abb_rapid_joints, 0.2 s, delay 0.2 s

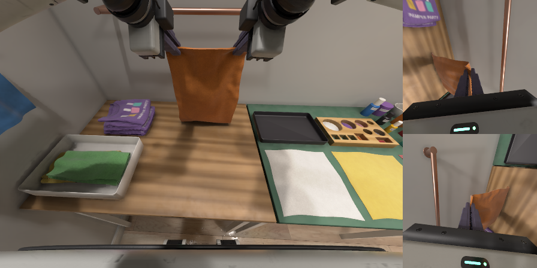R joints 111 37 -83 112 64 -82 -14, 571 -102 1143, 79 10 -61, -61 3 -79, 3. L joints 105 34 -76 109 62 -82 -21, 578 74 1143, 77 -18 -61, 61 -3 79, 8. Torso joints 315. Base. Head 0 50. Camera 147 0 1279, 64 0 -77, 0 -100 0
T_ROB_R: MoveAbsJ [111.0,36.9,-83.1,112.2,63.9,-82.4,-14.2], vmax, fine, tool0;
T_ROB_R: g_MoveTo 2.8;
T_ROB_L: MoveAbsJ [104.5,34.2,-76.2,109.4,62.1,-82.0,-20.9], vmax, fine, tool0;
T_ROB_L: g_MoveTo 8.4;
Set_torso [314.7];
Set_base [0.0,0.0,0.0];
Set_head [0.1,50.0];

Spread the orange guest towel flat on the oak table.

T_ROB_R: MoveAbsJ [113.2,38.0,-81.9,119.2,69.5,-86.9,-9.1], vmax, fine, tool0;
T_ROB_R: g_MoveTo 0.0;
T_ROB_L: MoveAbsJ [105.4,35.8,-74.2,116.9,67.0,-87.5,-16.2], vmax, fine, tool0;
T_ROB_L: g_MoveTo 6.8;
